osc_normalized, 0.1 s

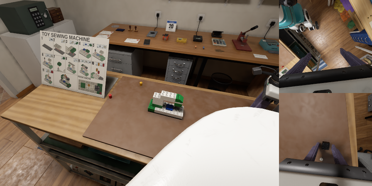R 59 -700 893, 0 0 -100, 16 -99 0, 54. L 332 376 1275, 0 0 -100, 0 100 0, 128. Base. Head -43 43. Camera 131 -56 1370, 54 -50 -68, -68 -73 0

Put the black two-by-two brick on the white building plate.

[0.000, -0.002, -0.002, 0.000, 0.000, 0.000, 0.78, 0.000, 0.000, 0.000, 0.000, 0.000, 0.000, -1.00, 0.000, 0.000, 0.000, 0.000, 0.000]
